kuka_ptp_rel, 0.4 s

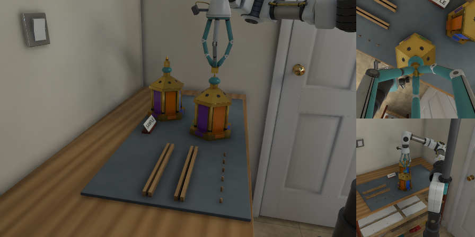R joints 74 85 -55 108 -86 108 -27, 385 -428 271, 0 0 -100, -65 -76 0, 8, tips 0 -9 199, 9 6 199, -10 6 200. Torso joints 421. Base. Camera 915 326 441, -42 -82 -38, -89 45 2

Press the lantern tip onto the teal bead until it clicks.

PTP_REL {A1 -0.02, A2 0.16, A3 0.03, A4 0.14, A5 0.09, A6 -0.03, A7 0.01}
GRIP(0.0)
